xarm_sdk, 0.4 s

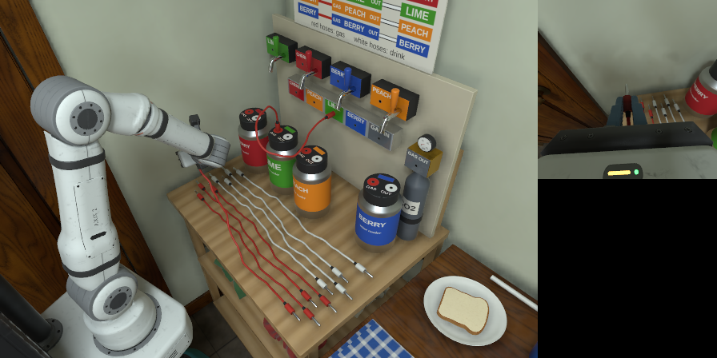R 495 147 265, 28 80 -53, 93 -36 -6, 14. Base. Camera -83 -614 966, 57 47 -67, 56 -82 -9
arm.set_servo_cartesian([494.8, 147.3, 265.3, -173.9, -57.9, 63.5])
arm.set_gripper_position(109)
base.move(0.0, 0.0, 0.0)

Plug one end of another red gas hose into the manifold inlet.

arm.set_servo_cartesian([526.4, 57.7, 351.6, -180.3, -53.2, 61.3])
arm.set_gripper_position(0)
